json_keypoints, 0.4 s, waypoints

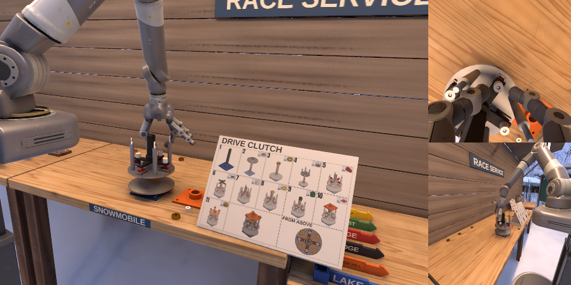R 533 -29 186, 18 11 -98, 67 -74 5, 27, tips 0 -27 176, 30 122 159, 0 24 178, -30 123 159. Base. Camera -293 -740 496, 84 48 -27, 50 -86 5
{"arm": {"points": [511.0, -41.7, 303.3, 517.2, -11.4, 185.0, 548.9, -46.5, 187.1], "thumb": [0.0, -26.6, 175.7], "index": [30.3, 121.7, 159.4], "middle": [0.0, 24.1, 178.1], "ring": [-30.3, 122.9, 158.7]}, "base": [0.0, 0.0, 0.000]}

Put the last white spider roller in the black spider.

{"arm": {"points": [507.8, -38.3, 359.4, 511.8, -7.6, 241.0, 546.2, -40.8, 243.3], "thumb": [0.0, -27.6, 175.7], "index": [30.3, 124.5, 157.3], "middle": [0.0, 24.3, 178.1], "ring": [-30.3, 124.9, 156.7]}}
